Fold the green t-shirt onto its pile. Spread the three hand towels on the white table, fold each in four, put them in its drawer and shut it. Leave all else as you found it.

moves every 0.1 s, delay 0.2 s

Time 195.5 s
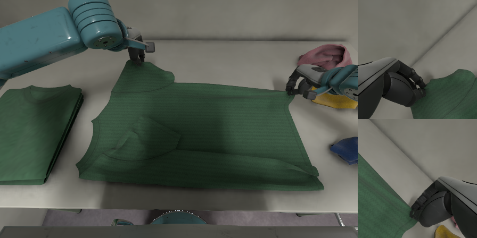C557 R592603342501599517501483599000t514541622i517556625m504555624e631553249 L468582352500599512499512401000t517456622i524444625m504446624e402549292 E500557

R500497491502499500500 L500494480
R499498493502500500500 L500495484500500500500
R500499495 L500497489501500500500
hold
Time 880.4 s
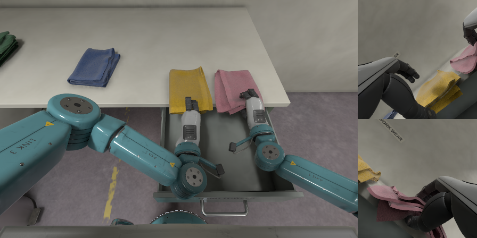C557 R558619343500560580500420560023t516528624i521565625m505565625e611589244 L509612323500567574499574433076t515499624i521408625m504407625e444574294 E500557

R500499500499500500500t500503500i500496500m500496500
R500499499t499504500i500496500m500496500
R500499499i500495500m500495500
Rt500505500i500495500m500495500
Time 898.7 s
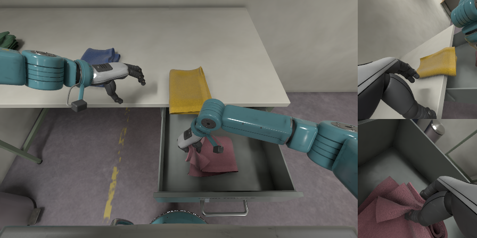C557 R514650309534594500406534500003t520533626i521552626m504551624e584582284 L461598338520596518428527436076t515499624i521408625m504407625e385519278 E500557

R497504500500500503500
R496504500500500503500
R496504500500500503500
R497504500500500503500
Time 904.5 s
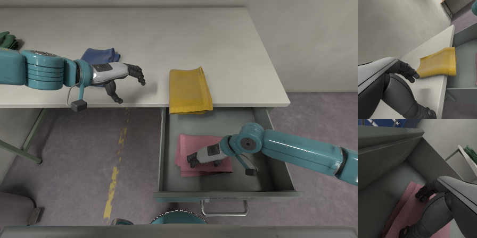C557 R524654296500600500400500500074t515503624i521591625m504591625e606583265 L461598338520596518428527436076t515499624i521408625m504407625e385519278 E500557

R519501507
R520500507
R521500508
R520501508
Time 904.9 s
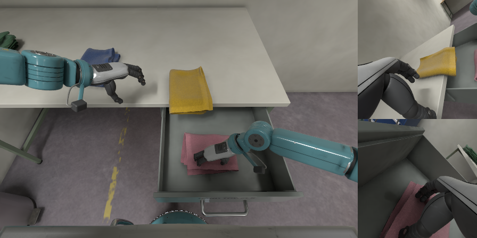C557 R531654299500600500400500500074t515502624i521591625m504592625e610581264 L461598338521596518428527436076t515499624i521408625m504407625e385519278 E500557

R519501509
R518501512
R517500515m499500499
R515501517
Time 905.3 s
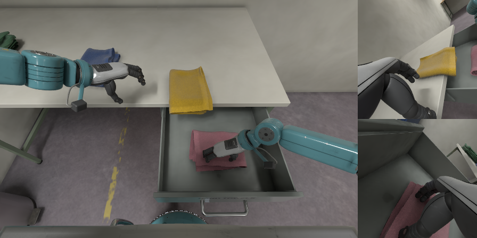C557 R539654302499600500400499500074t516502624i521591625m504592625e613578263 L461598338521596518428527436076t515499624i521408625m504407625e385519278 E500557

R514501520t499499500
R512500522
R511500523
R507501523m500500501e492499512
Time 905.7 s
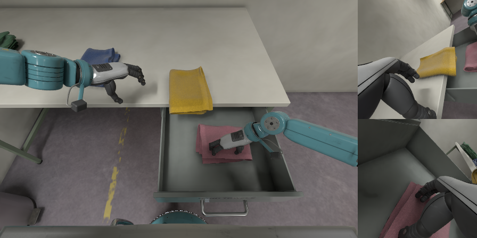C557 R546654310499600500400499500074t516502625i521591625m504591624e613577264 L461598338520596518428527436076t515499624i521408625m504407625e385519278 E500557

R504501522
R502500522
R501500522t499500499
R501501522m501500500
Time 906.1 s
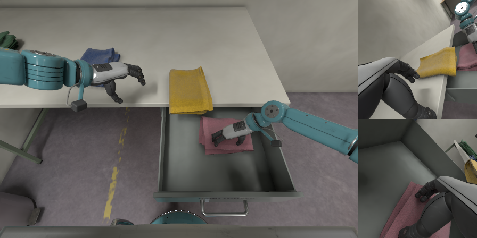C557 R548654318499600500400499500074t515502625i521591625m504591625e609577269 L461598338520596518428527436076t515499624i521408625m504407625e385519278 E500557

R501501520
R501500517
R500500512
R500500507t500501501m500501500
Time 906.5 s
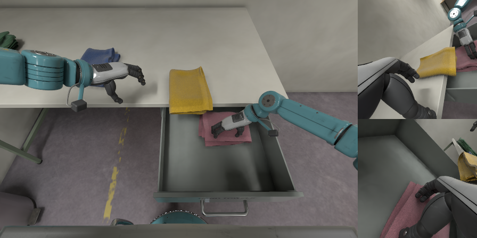C557 R549654328499600500400499500074t515502624i521591625m505591625e604578274 L461598338520596518428527436076t515499624i521408625m504407625e385519278 E500557

hold
hold
Rm499500500
L501500500t500501500i500499500m500499500
R501498500 L506501498502496498500
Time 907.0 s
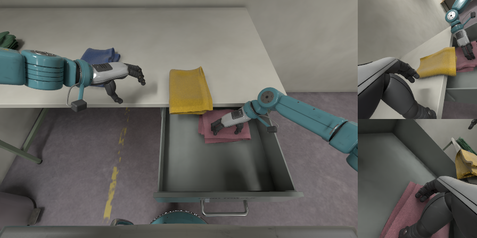C557 R549653331500600500400500500074t515502624i521591625m505591625e601578276 L461598338520596518428527436076t515499624i521408625m504407625e385519278 E500557

R501495499500501500500 L511502495504492497500t500502500i500498500
R501493498500502501500t500504500i500497500m500498500 L514502493505490497500m500499500
R501491497t500508500i500494500m500497500 L516502493505490496500t500502500m500498500
R501490497500501501500t501511500i500492500m500496500 L518502493505490496500i500499500
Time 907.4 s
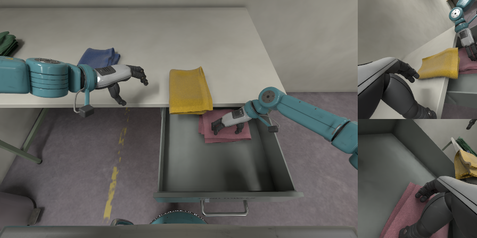C557 R549653331500600500400500501074t515503625i521591625m504591625e602578275 L463598337521595522433530433078t515500624i521407625m504407625e383525277 E500557

R501489497500501501500t500508500m500496500 L520503493505490496500t500501500i500498500
R501488497t500502500i500499500m500498500 L522503492505490496500t500501500m500499500e510523511
R502487497500501501500t500496500i500503500 L522503491505490496500t500502500m500498500e514522513
R503485496500502502500t500492500i500505500m500502500 L522503491506490496500t500501500i500499500e518523515
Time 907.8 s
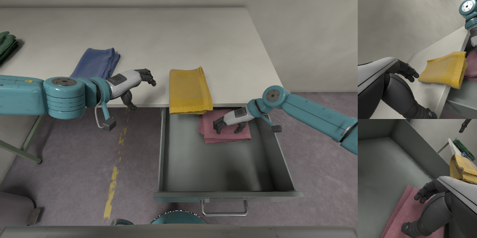C557 R549648329498600500400498503057t516513625i521583625m504587625e606576274 L472599334522592533447540425082t515502624i521405625m504405625e383537279 E500557

R503484495500503502500t500495500i500502500m500501500 L522505491506490496500t500502500i500498500m500498500e522525516
R505480493500505503500t500497500i500502500 L524506491507490497500e527527517
R507475492501507503500i500499500m500499500 L525506490508489498500t500502500i500498500m500498500e533530518
R510471489501508503500 L526508488508488498500e539533517
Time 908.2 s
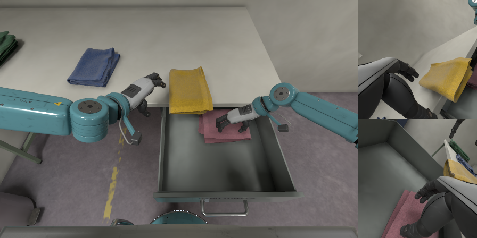C557 R550641327496600500400496506066t515507625i521587625m504588625e610573271 L481601331522587543461549422086t515504624i521402625m504403625e390546285 E500557

R512468488500508503500t500501500m500498500 L527509488508488498500t500502500i500498500m500498500e542534514
R514467488500508503500t500504500i500498500 L527509489508489497500e544533510
R515468487500508504500t500501500m500498500 L526509490508489498500t500502500i500499500m500498500e545532505
R516470488500508504500t500502500i500497500 L523510492508489498500e543530501
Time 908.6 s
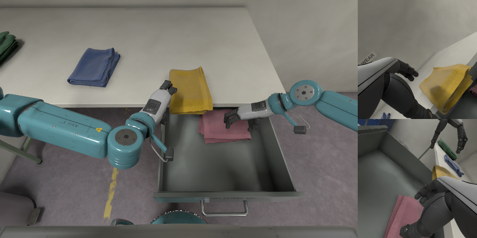C557 R555628323492600502402492518065t515507625i521586625m504586625e619567264 L493604327516581556476559423091t515506624i521400625m504401625e406560292 E500557

R518474490500508503500t500508500i500494500m500496500 L520510494508489498500i500499500m500498500
R519480492500507503500t500501500i500499500m500499500 L516510496507491498500
R520484493501507503500t500505500i500496500m500497500 L513509499505494499500t500501500i500499500e523519493
R524486493501506503500t500498500i500501500m500499500 L511509501503496500500m500499500e516517492
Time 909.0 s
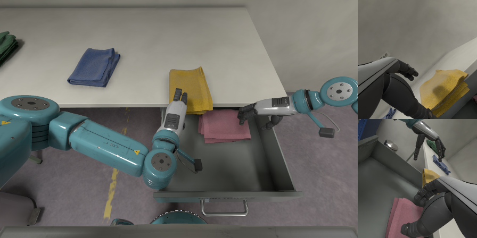C557 R562616318488599504405487529056t515512625i521582625m504584625e628558254 L502608324509574567490568427094t515508624i521399625m504399625e424573292 E500557

R528487494501506502500i499500500m501500500 L510510502502497500500i500499500m500499500e512515491
R531488495501506502500t500499500i500501500m500499500 L509510503502498500500e511513491
R533489495501505503500t500499500m500499500 L509510504502498500500t500501500m500499500e510512492
R534491495500505503500t500504500i500497500m500498500 L508510504501498500500e510512492
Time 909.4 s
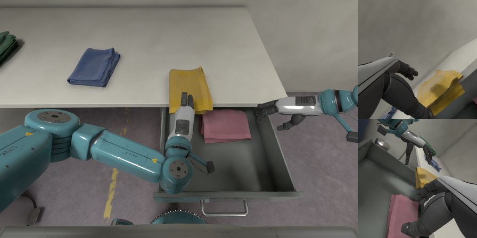C557 R572610316485599507409483538056t515511625i521582625m504583625e632550245 L506612325505570571495571430096t515509624i522397625m504398625e432580289 E500557

R533492496501506502500t500501500i500499500 L507510505501497500500i500499500m500499500e509511492
R530493496501506502500t500503500i500498500 L506509505502497499500m500499500e508510491
R528493496501506502500t500507499i500495499m500496499 L505508504502498499500t500501500m500499500e507510491
R523495496501506502500t500501500i500499500m500499500 L505506503502498500500m500499500e506509492
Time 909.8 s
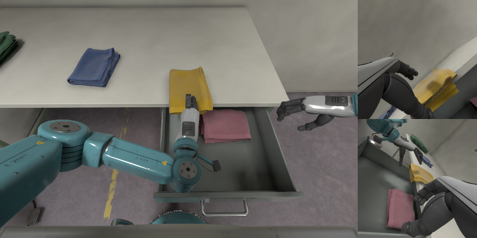C557 R585607314482598510413479544052t515513625i521580625m504581625e635541237 L509615326503569572497572431096t515509624i522397625m504397625e436585286 E500557

R517496497501505502500 L503505502e506508493
R509498499500503501500 L502503501501499500500
hold
R500500500
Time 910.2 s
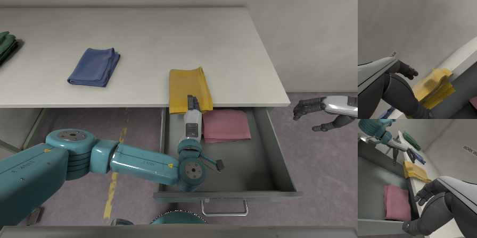C557 R594604313480597513417476551048t515516625i521578625m504579625e636535233 L511618328500567574499574433096t515510624i522398625m504396626e439589282 E500557

hold
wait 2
L500505504t501501500i500498499m500499500
L500509508i500497499m500498500
L500511511501500500500t500501500
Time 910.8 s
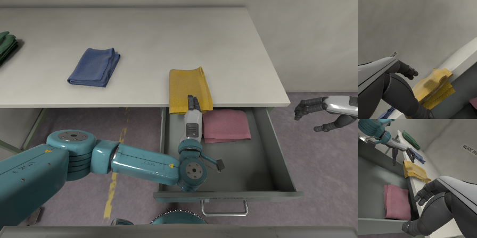C557 R595604313480597513418476552050t515515625i521579625m504580625e636534233 L511618328500567575500575433096t515510624i522398625m504396626e439589282 E500557

L500511513t500501500
L500510515502500500500
L500507517502500500500
L500505519503500500500
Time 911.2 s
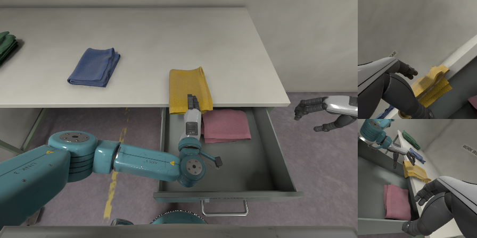C557 R595604313480597513418476552050t515515625i521579625m504580625e636534233 L511622332500566575500575434096t515512623i522395625m504394626e440590281 E500557

L500504520504500500500
L500502520503500500500
L500501519503500500500e506494505
L500500518503500500500
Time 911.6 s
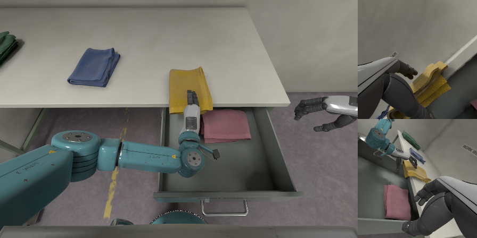C557 R595604313480597513418476552050t515515625i521579625m504580625e636534233 L511625340500562578500578438096t515512623i522395624m504394626e442589282 E500557

L500500517503500500500
L500499517
L500500515502500500500
L500500512503500500500
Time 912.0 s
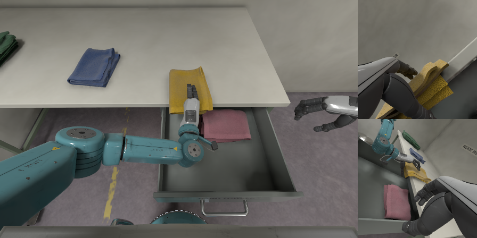C557 R595604313480597513418476552050t515515625i521579625m504580625e636535233 L511625348500559581500581441096t515512623i522395624m504394626e445588283 E500557

L500500509
L500500505501501500500
L500500502
hold
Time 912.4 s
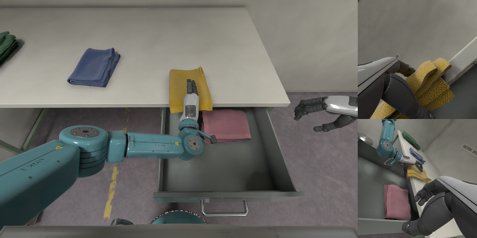C557 R595604313480597513418476552050t515515625i521579625m504580625e636535233 L511625353500557582500582443096t515512623i522395624m504394626e447587284 E500557

hold
L500500500501500500500t500498501i500501501m500501500
L500499501502500499500t500496501i500503501m500502500
L500499501503500499500t500492502i500502501m500501500
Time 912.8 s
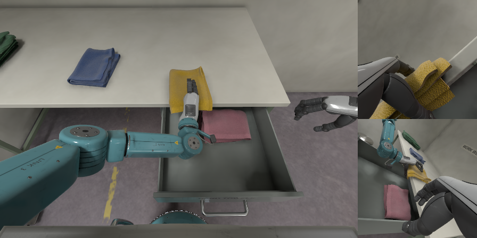C557 R595604313480597513418476552050t515515625i521579625m504580625e636535233 L511625354500556583499583444096t515512623i522395624m504394626e447587284 E500557

L500499501503500500500t500486503i499505501m500502500
L500497501t500498501i500503500m500504500
L500495502t501491503i500503501m500503500
L500493501t501498501i500495499m500501500
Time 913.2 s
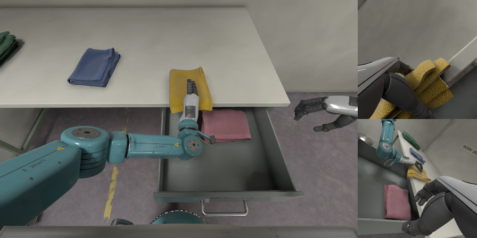C557 R595604313480597513418476552050t515515625i521579625m504580625e636535233 L511625354501553585499585447096t514510623i521401626m504396626e448587283 E500557

L500494499500499500500t500498501i500497499m500505500
L500495497i500498499
L500498494i500502499
L499500492499500500500t500496501i500498499m499500500
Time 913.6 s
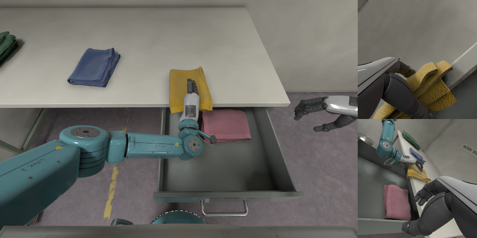C557 R595604313480597513418476552050t515515625i521579625m504580625e636535233 L511623353500553585500585447095t515512623i521402627m504401625e447587283 E500557

L500501491t500487503i500501500m500504500
L500501491499500500500t500494501i500494498
L500501491499500500500t500493500i500499498m500505500e498499501
L500499493499500500500t500494499i500500498m500505500
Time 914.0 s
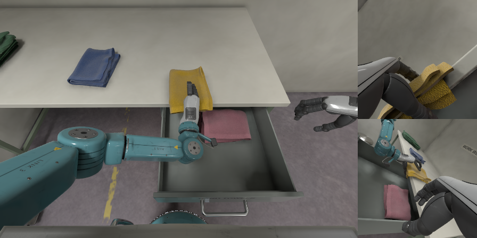C557 R595604313480597513418476552050t515515625i521579625m504580625e636535233 L511623350500554584500584446082t515504625i521408628m504405625e446588283 E500557

L500498494498500500500t500492499m500505500
L500498494t500498500i500506499m500505500
L500498495499500500500t500497500i500503500m500505500
L500498495499500500500t500497500i500502500m500504500
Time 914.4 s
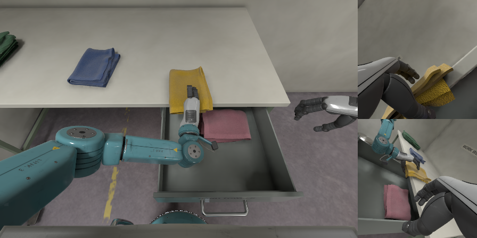C557 R595604313480597513418476552050t515515625i521579625m504580625e636535233 L511622347500556583500583444071t515495625i521408626m504411625e445588283 E500557

L500497495498500500500t500497500i500503500m500505500
L500497496t500497500i500502500
L500497498499500500500t500497500i500504500m500505500
L500498499m500503500
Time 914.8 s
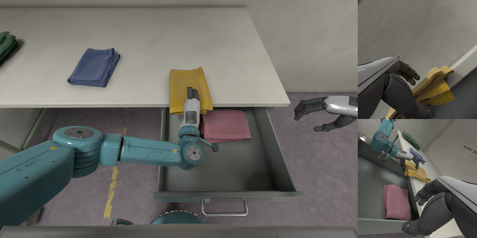C557 R595604313480597513418476552050t515515625i521579625m504580625e636535233 L511621345500557582500582443063t515493625i521413626m504417626e443588283 E500557

L500498499499500500500t500497500i501505500m500504500
L500498499t500497500i501503500
L500497499t500496500i500503500
L500498499i500504500
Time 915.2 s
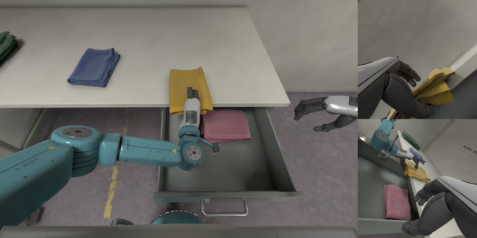C557 R595604313480597513418476552050t515515625i521579625m504580625e636535233 L511620344500558581500581442056t515490625i521417626m504421626e443587284 E500557

Lt500496500i500505500
Li500502499m500502499
Lt500491499i500505499m500505499
Lt500499500i500501500m500501500
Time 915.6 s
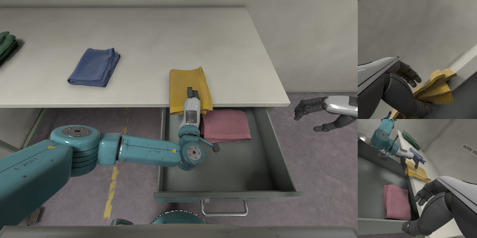C557 R595604313480597513418476552050t515515625i521579625m504580625e636535233 L511620344500558581500581442050t515486625i521421626m504422626e442587284 E500557

Lm500498500
Lt500502500i500498500
L500500499t500501500i500499500
hold
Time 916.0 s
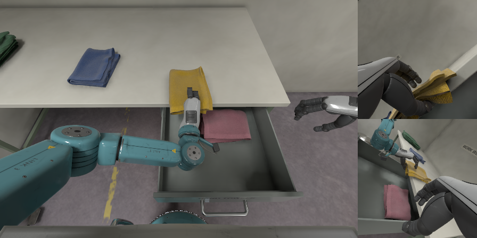C557 R595604313480597513418476552050t515515625i521579625m504580625e636535233 L511620344500558581500581442044t515483625i521424626m504424625e442587284 E500557

L500500500
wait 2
L500499500499500500500t500497500i500503500m500502501
Lt500495499m500501500
L500499500t501485497i500509498m500504499
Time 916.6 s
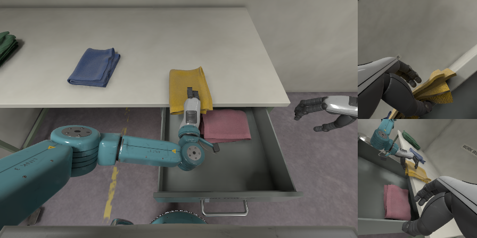C557 R595604313480597513418476552050t515515625i521579625m504580625e636535233 L511620344500558581500581442047t515484625i521422626m504422625e442587284 E500557

Lt500496500i500504500m500504500
L500499499t500498500i500504500m500504500
L500499499499500500500t499500502i500502501m500504501
Li500504500m500505500
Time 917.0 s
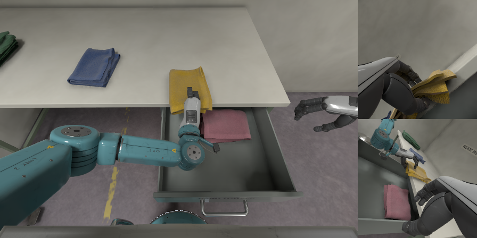C557 R595604313480597513418476552050t515515625i521579625m504580625e636535233 L511619344500559581500581441031t516474623i521430625m504426625e442587284 E500557

L500499500t500497500i500505500m500505500
Lt500496500m500505500
L500499500499500500500t501491498i500504499m500502499
L500499499t502480494i499511497m500505498
